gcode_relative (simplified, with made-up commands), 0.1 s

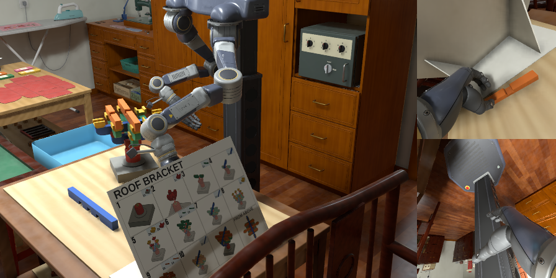R 85 -81 832, -42 90 -13, -31 -27 -91, 96, tips 15 -12 123, 21 106 124, 4 106 125, -13 107 122, -28 104 102. L 485 643 883, 0 0 -100, 26 -97 0, 29, tips 15 -25 124, 24 -69 125, 6 -69 125, -10 -41 66, -21 -39 60. Base. Camera 942 1744 1606, -42 -82 -40, -89 46 -3

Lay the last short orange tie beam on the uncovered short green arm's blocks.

T2 G91 G1 X0.0 Y-0.1 Z-6.0 A0.0 B0.0 C0.0 S29.4
